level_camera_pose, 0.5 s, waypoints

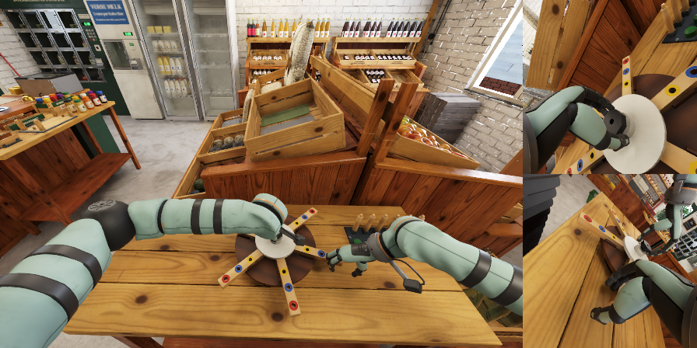R 221 522 252, 0 100 0, -95 0 32, 42, tips 13 12 105, 17 67 106, 4 67 105. L 43 479 343, -1 100 -1, -27 -1 -96, 43, tips 13 -11 105, 18 -67 105, 3 -68 105. Base. Head 1 32. Camera 1413, 0 61 79, 100 0 0
R555631313500600500405500532042t500500500i500500500m500500500 L511620336499600499473499404043t500500500i500500500m500500500 B500500500 E500500

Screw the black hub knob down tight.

Rm500499500 L511620336498600498562500422043
